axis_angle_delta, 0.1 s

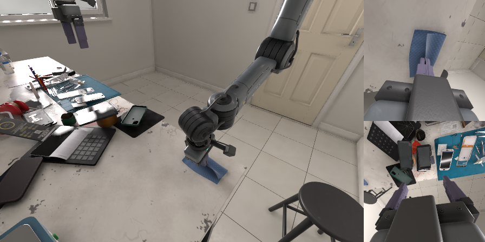R 399 -412 1076, 0 0 -100, 0 -100 0, 94. L 333 176 784, -34 0 -94, -94 -2 34, 2. Base. Camera 683 355 1227, -63 -51 -59, -64 76 4

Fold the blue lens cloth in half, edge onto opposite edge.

right position: 0.0 0.0 0.0; rotation: 0.64 0.76 0.02 0.1
left position: 1.5 0.0 -0.3; rotation: -0.03 1.00 0.05 10.4; gripper: 0.1
base: 0.0 0.0 0.0
